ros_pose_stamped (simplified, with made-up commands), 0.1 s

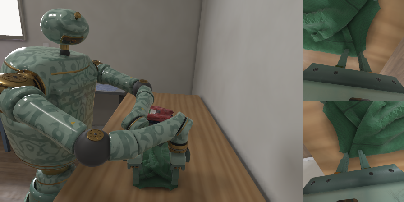R 581 -99 26, 0 1 -100, -17 98 1, 30. L 447 -131 24, 5 0 -100, 19 -98 1, 31. Base. Camera 600 -697 501, -18 94 -30, 98 21 5
right_pose: {position: {x: 0.5813, y: -0.0990, z: 0.0255}, orientation: {x: 0.087, y: -0.996, z: -0.003, w: 0.001}}
right_gripper: {position: 0.0299}
left_pose: {position: {x: 0.4474, y: -0.1311, z: 0.0240}, orientation: {x: 0.995, y: 0.094, z: 0.025, w: 0.000}}
left_gripper: {position: 0.0311}
base: {forward: 0.0000, left: 0.0000, turn_left: 0.000}

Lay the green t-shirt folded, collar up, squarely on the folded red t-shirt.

right_pose: {position: {x: 0.5805, y: -0.0995, z: 0.0189}, orientation: {x: 0.088, y: -0.996, z: -0.002, w: 0.001}}
left_pose: {position: {x: 0.4480, y: -0.1311, z: 0.0174}, orientation: {x: 0.995, y: 0.094, z: 0.025, w: 0.002}}
base: {forward: -0.0001, left: 0.0000, turn_left: 0.000}
